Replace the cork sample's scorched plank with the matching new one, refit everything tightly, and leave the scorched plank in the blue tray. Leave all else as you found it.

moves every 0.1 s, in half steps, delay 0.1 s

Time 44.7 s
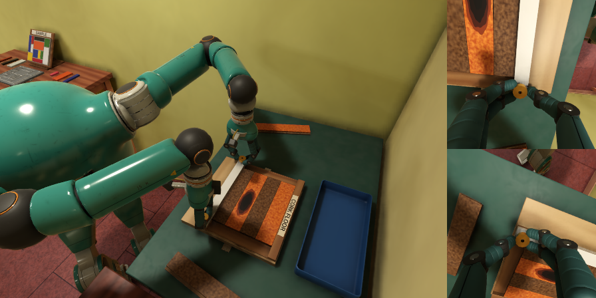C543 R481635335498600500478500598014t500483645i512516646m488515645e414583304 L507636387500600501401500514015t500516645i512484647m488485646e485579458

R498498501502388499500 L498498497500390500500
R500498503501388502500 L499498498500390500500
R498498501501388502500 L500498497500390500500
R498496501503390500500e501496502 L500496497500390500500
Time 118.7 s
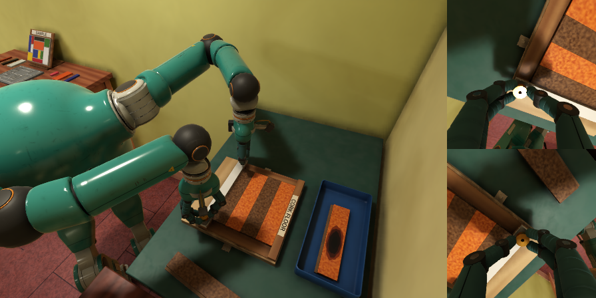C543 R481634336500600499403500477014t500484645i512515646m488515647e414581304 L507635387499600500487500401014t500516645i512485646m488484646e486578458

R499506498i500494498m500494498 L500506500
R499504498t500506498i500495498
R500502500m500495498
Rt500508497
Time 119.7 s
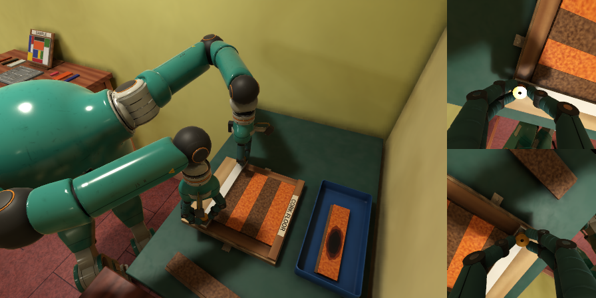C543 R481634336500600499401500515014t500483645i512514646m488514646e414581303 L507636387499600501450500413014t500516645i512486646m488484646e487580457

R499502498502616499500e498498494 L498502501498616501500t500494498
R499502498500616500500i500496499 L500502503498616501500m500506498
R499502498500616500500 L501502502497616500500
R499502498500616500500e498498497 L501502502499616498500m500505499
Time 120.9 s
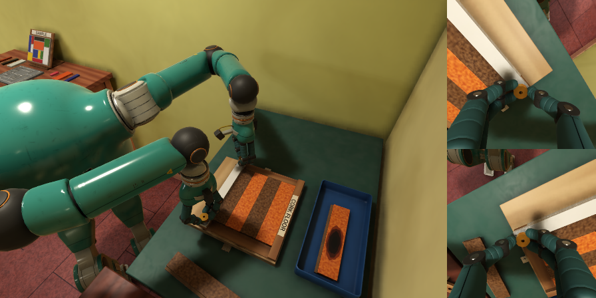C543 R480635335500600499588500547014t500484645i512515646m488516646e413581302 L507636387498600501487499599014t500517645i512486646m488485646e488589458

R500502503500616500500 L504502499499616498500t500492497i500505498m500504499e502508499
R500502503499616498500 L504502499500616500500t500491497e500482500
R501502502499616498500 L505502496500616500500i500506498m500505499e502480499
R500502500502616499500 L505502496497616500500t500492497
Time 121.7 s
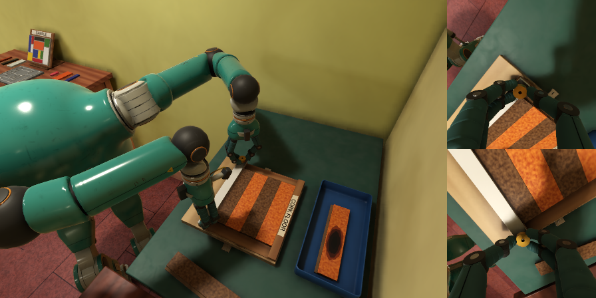C543 R480635336500600498531498405014t500484645i512515646m488515646e413579303 L508636387499600501600501496013t500516645i512486646m488484646e488590457

R502502499500616500500 L501502494497616500500e498484501
R500502500502616499500 L499502496497616500500
R500502500502604499500t500504499i500496499m500497499 L499502496500604500500t500496499i500504499m500504499e503498498
R500502500500568500500t500501500i500499500m500499500 L500502497500568500500t500499500i500501500m500501500
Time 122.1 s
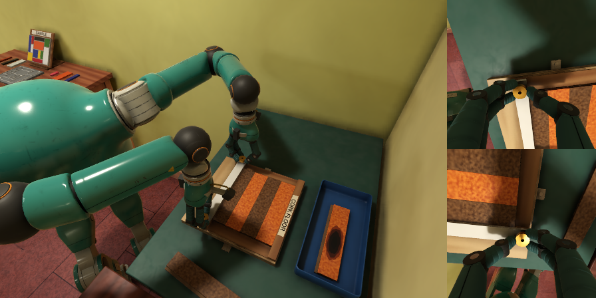C543 R480635336500600499449499414014t500483645i512514646m488515646e413579303 L508636387499600501563501423013t500515645i512486646m488484646e488588457

R500502500498532501500t500499500i500501500m500501500 L499502498500534500500t500501500i500499500m500499500
Rt500498500i500503500m500503500 Lt500503500i500498500m500498500
R500502500500502500500t500497500i500504500m500504500 Lt500504500i500497500m500497500
Rt500497500i500504500m500504500 Lt500504500i500496500m500496500
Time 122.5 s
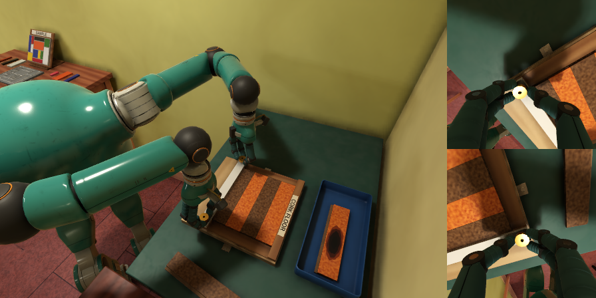C543 R480635336499600499430499428018t500481645i512516646m488517646e413579304 L508636387499600501543502410018t500518645i512483646m488482647e488588457

Ri500503500
Rt500498500i500503500m500502500
R500498500500478500500 L500498500500478500500t500501500i500498500
R500496500500432500500m500502501 L501496502500432500500t500501500
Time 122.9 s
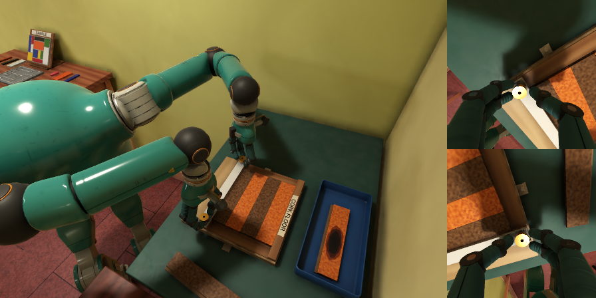C543 R480635336500600499432499427025t500478645i512520646m488520646e413579303 L508636387499600501545502411024t500521645i512480646m488479647e488588457

R500496500500396500500i500501500 L501494502500398500500t500501500
R498496501501384502500e501496502 L501494502502386499500i500499500
R500496500501382502500 L501494502502382499500t500501500
R500496497500382500500 L500496503500382500500e496484501
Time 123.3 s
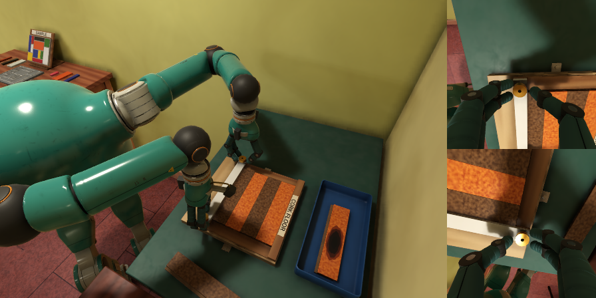C543 R480634336499600499500499400026t500478645i512521646m488522647e413579304 L508635387499600501594501465026t500522645i512479647m488479647e488586457

R499500498500382500500 L498498501500382500500
R499500498500382500500 L498500501502382499500
R500500500501382502500e500502500 L498500501503384500500
R500500500501382502500 L498500501500384500500e496482501
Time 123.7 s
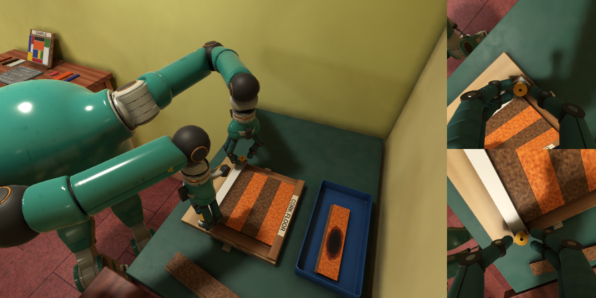C543 R480634336500600499577499436027t500478645i512521646m488522647e413580303 L508635387499600501587500550027t500523645i512478647m488479647e487583458

R499498498500384500500 L500500500500382500500
R499500498500384500500 L498500501500382500500
R499502498500382500500 L498502501500382500500
R502500499500382500500e500500500 L500500500502384499500e497482500
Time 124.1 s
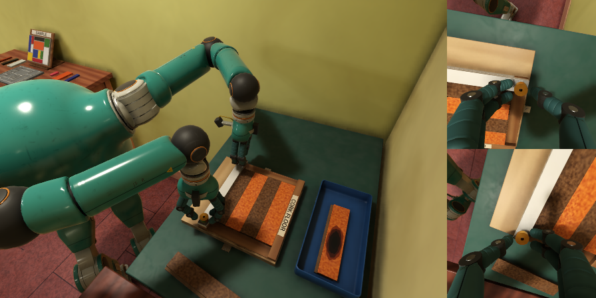C543 R480634335500600499596500529027t500478645i512521646m488522647e413581302 L507635387499600501506499600027t500523645i512478647m488479647e486580458

R502500499501382502500 L500500500503384500500
R502500499500382503500 L499500498500382500500
R502500499500382500500e501498502 L499500498500382500500e500508503
R502500499500382500500 L497500500500382500500
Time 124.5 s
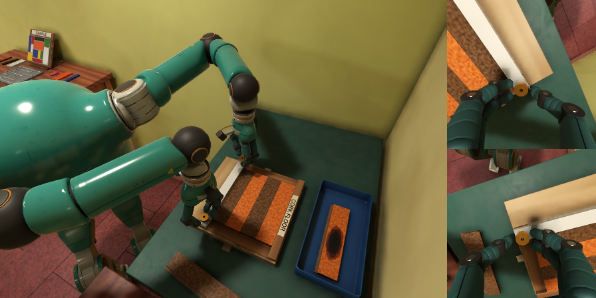C543 R480634335499600499548501588027t500478645i512521646m488522647e413580303 L507635387499600501435498576027t500523645i512478647m488479647e486578458

R502500499500382500500 L499500498502382499500
R501500502500382500500 L499500498502384499500
R503500500500382500500e500498503 L500500500500384500500e499498498
R501500502500382500500 L500500500500382500500e501516502
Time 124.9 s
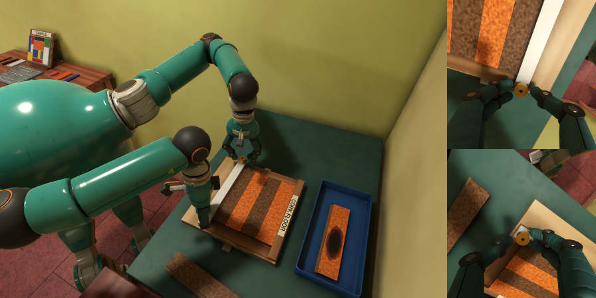C543 R481634335500600499463501593027t500478645i512521646m488522647e413581303 L507635387499600501400499500027t500523645i512478647m488479647e486577458

R501500502501382502500 L502502499500382500500
R500502500500382503500 L502502499500382500500
R500504500500382500500 L502504499503382500500
R500506503500382500500e500500500 L502504499503384500500
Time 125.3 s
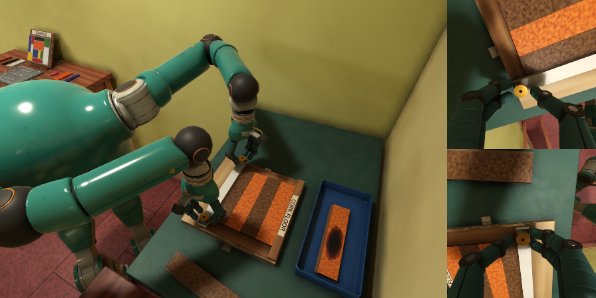C543 R481634335499600499405500531027t500478645i512521646m488522647e414582304 L507635387499600501437500422027t500523645i512478647m488479647e486578458

R501504502500402500500t500505500i500496500m500495500 L502504499500402500500t500496500i500505500m500505500
R501502502500440500500 L502502499499440498500
R500502500500472500500t500505500i500496500m500494500 L500500500500472500500t500496500i500505500m500505500
R500500500t500501500i500499500m500499500 Lt500501500i500501500m500501500
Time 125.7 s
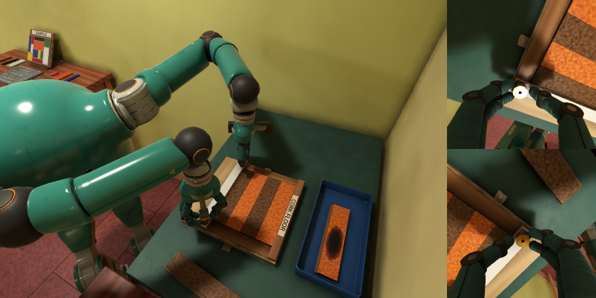C543 R481635336500600499404499472019t500482645i512518646m488518647e414582304 L507636387499600500491500400020t500519645i512482647m488482647e486576458

Rt500504499i500498500m500497499 Lt500497499i500502499m500503499
Rt500505498i500497499m500496498 Lt500494498i500504498m500506498
Rt500503499i500498500m500497499 Lt500492497i500506498m500507497
R500500500500522500500t500504499i500498500m500496499 L499500498500522500500t500495499i500504499m500505498
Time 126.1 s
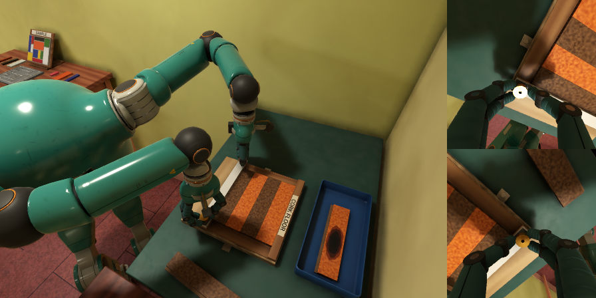C543 R481635336500600499405499470016t500483645i512516646m488517647e414582304 L507636387499600501493500400015t500517644i512484646m488484647e486576458

R499500498500568500500m500495499 L497500500500568500500i500504499m500506498
R499500498500604500500t500506498i500497499e499496498 L498500501500604500500
R499500498500616500500 L498500501500616500500t500497499i500503499m500505499
R500498497499618498500i500497499m500495498 L498500501498616501500t500495498i500503499e500510503
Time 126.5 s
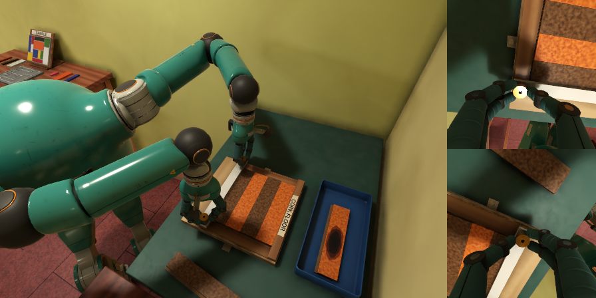C543 R481635335499600499403500524015t500483645i512516646m488516647e414581304 L507636387499600501442500419015t500517645i512485646m488484646e487579457

R499500498499618498500t500508498i500496499m500493498 L498500501498616501500t500494498i500504499m500505498
R499500498499618498500t500508497e496496495 L500500503498618501500m500506498
R499500498500618500500 L501500502500618500500
R499500498500618500500t500506498m500494498 L501500502499616498500t500493498i500505499m500506498
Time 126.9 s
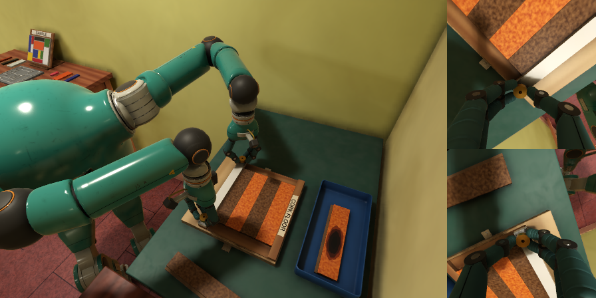C543 R481635335500600499457501590014t500484645i512516646m488516647e413581303 L507636387498600501400498492014t500517645i512486646m488485646e487581458

R498500501502620499500t500505498i500497499m500495498e499498496 L501500502497618500500
R498500501499620498500t500504499 L502500503498618501500e500510500
R498500501500618500500i500498499m500496499 L502500503500616500500
R500500500500618500500 L503500500500618500500
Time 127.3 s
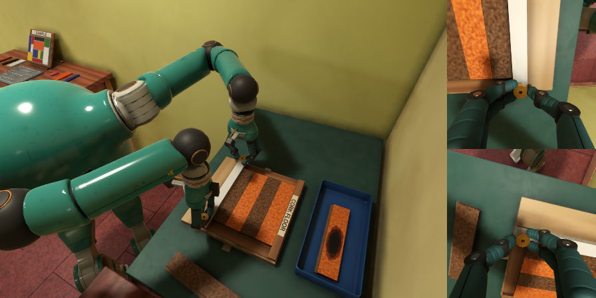C543 R480635335500600499543501591015t500484646i512516646m488516647e413581303 L507636387499600501430498572014t500517645i512486646m488485646e487584458

R500500500500618500500t500504498 L503500500500618500500
R501500502499618498500e500498500 L503500500500618500500
R501500502499618498500t500503499i500499500m500497499 L504500499498618501500e503510498
R501500502500618500500t500505498i500498499m500496498 L504500499498618501500
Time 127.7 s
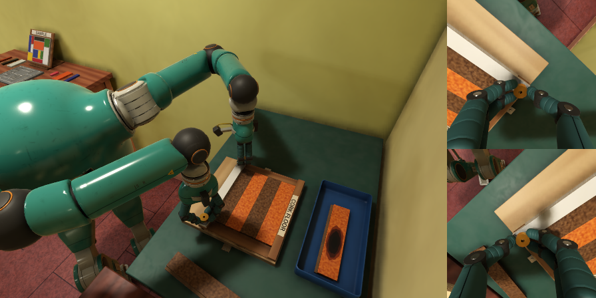C543 R480635336500600499597500525015t500483646i512515646m488516647e413581303 L507636388499600501511499599014t500517645i512486646m488485646e487588458

R501500502500618500500t500508497i500496499m500495498e498496501 L504502499497616500500
R500500500499618498500 L503500498499616498500e502508499
R500500500499618498500t500509497i500496499m500494498 L503500498499618498500e502500499
R503500500500618500500 L503500498500618500500e500480500
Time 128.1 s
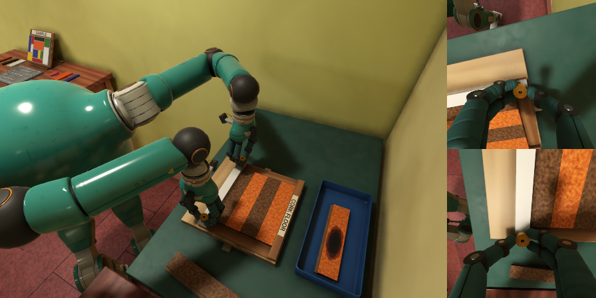C543 R480635336500600499581499441014t500484645i512515646m488515646e413580303 L507636388499600501583500556014t500516645i512486646m488485646e488589457

R503500500500618500500i500495498 L502500496498616501500
R502500499499618498500 L502500496498618501500
R503500498499620498500e500496500 L500500497498618501500i500504498e503506498
R503500498500620500500t500507497i500497499m500495498 L499500496499618498500t500494497m500505498
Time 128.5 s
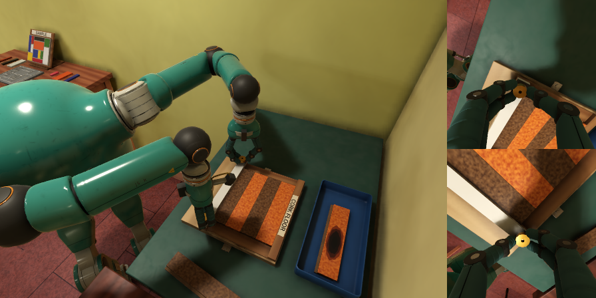C543 R480635336500600499506499400014t500484645i512515646m488515646e414580303 L508636387499600501596502472014t500516645i512485646m488484646e488589457

R502500499499618498500 L498500497499618498500t500495498
R502500499499600498500t500504498i500498499m500497499 L499500498498598501500t500497499i500503499m500503499
R500498497500560500500t500501500i500499500m500499500e501496502 L499500498498560501500t500499500i500501500m500501500
R500498497500526500500t500499500i500501500m500501500 L499500498500528500500t500501500i500499500m500499500
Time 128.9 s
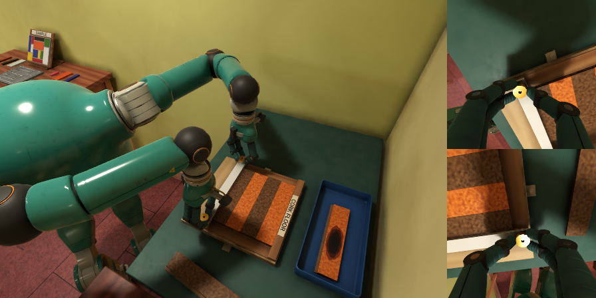C543 R481635336500600499434499424015t500483645i512515646m488516646e414580304 L508636387499600501550501413015t500516645i512485646m488484647e488591457

R500500500500510500500t500498500i500503500m500503500 Lt500503500i500497500m500498500
R500500500t500497500i500504500m500504500 Lt500504500i500496500m500496500
Rt500496500i500504500m500504500 Lt500504500i500496500m500496500
hold
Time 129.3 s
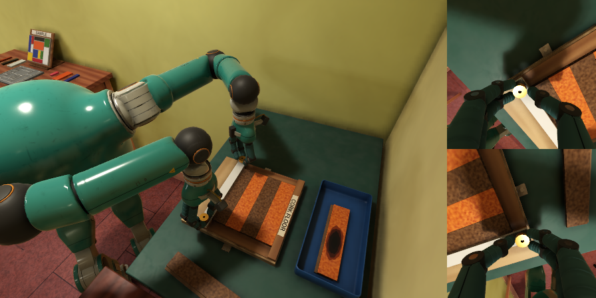C543 R481635336499600499429499430021t500480646i512518646m488519647e414580304 L507636387499600501543501410021t500520645i512481646m488481647e489591457

R500500500500498500500i500502500 Li500498500
R500500500500464500500m500501500 L501498502500466500500t500501500
R498498501500418500500i500502501 L501496502500418500500i500499500
R498496501500390500500e499496498 L501496502500390500500t500501500e495484504
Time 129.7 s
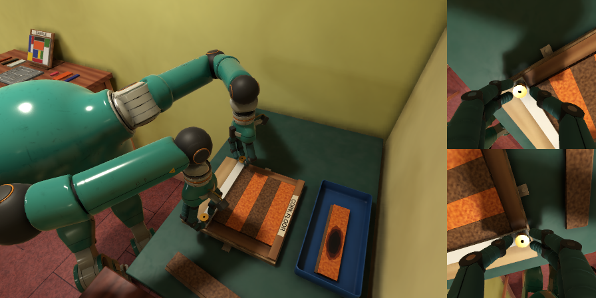C543 R481635336500600499444499417026t500478646i512520646m488521647e414580304 L508636387499600501559501419026t500522645i512479646m488479647e488590457

R498494501501382502500i500501500 L501496502500384500500
R498496501501382502500 L501496502503382500500
R497500500501382502500 L501498502503382500500
R499498498500382500500e499498496 L498500501500384500500e494482505
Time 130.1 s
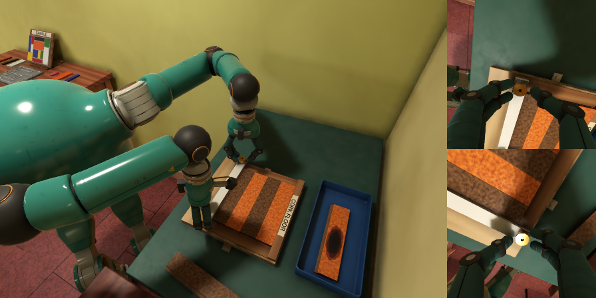C543 R480634336499600499527499404027t500478646i512521646m488521647e414580303 L508635387499600501600501493027t500522645i512479646m488479647e488587457

R499498498500382500500 L498500501500384500500
R499500498501382502500 L498500501500382500500
R500502500501382502500e500502500 L498500501500382500500
R502500499500382500500 L498500501500384500500
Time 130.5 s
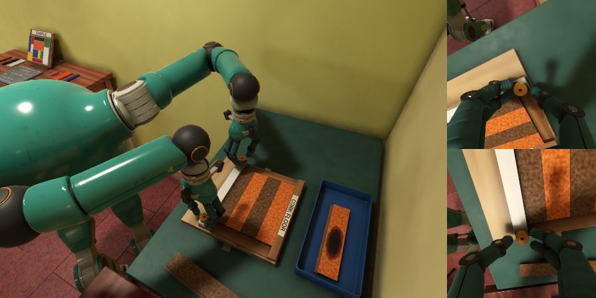C543 R480634336499600499592500460027t500478646i512521646m488521647e413580303 L507635387499600500569500572027t500522645i512479646m488479647e487584458

R500498497500382500500 L498500501501384502500
R499500498501382502500e499498498 L499500498501382502500
R500502500501382502500 L499500498502382499500
R502500499500382500500 L498500501502384499500e496480501
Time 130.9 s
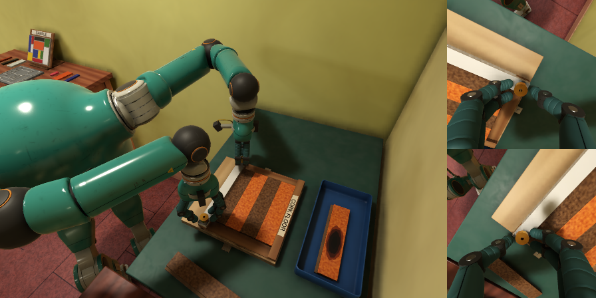C543 R480634335499600499589501545027t500478646i512521646m488521647e413580303 L507635387499600501489499599027t500522645i512479646m488479647e486581458

R502500499500382500500 L500500500500384500500
R502500499501382502500 L499500498500382500500
R502500499501382502500e504498505 L499500498500382500500
R502500499500382500500 L499500498500382500500e502504499
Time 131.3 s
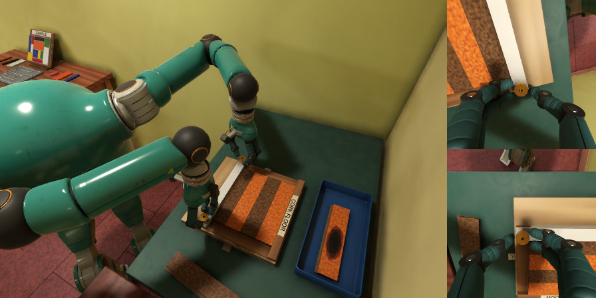C543 R480634335499600499522501598027t500478646i512521646m488521647e413581303 L507635387499600501417499555027t500522645i512479646m488479647e486578458

R502500499500382500500 L500500500501382502500
R501502502500382500500 L502500499501384502500
R501500502500382500500 L500500497502384499500
R501500502500382500500e502494503 L499502498502382499500
